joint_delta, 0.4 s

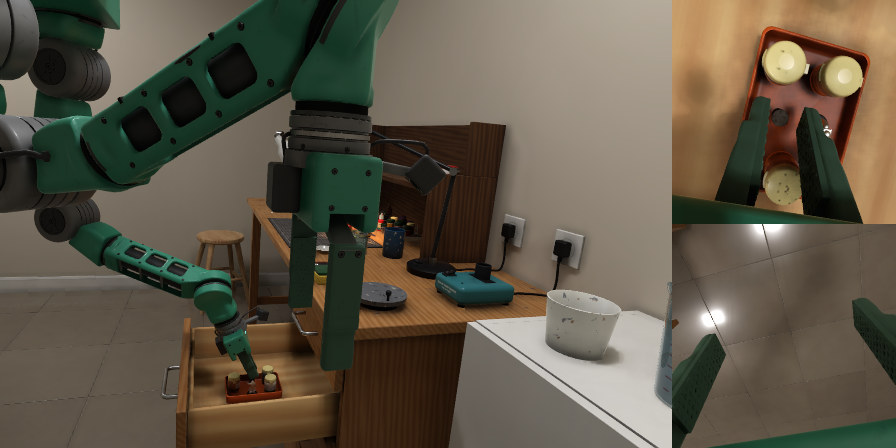R joints 40 -17 95 40 106 164 65, 358 -541 952, 0 0 -100, 0 -100 0, 104. L joints -26 -11 2 84 150 62 14, 403 91 522, 42 0 -91, -1 -100 0, 22. Torso joints 377. Base. Camera 259 -865 1101, 31 93 -19, 95 -30 8

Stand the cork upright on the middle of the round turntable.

L500523485458506458523500 B500500500
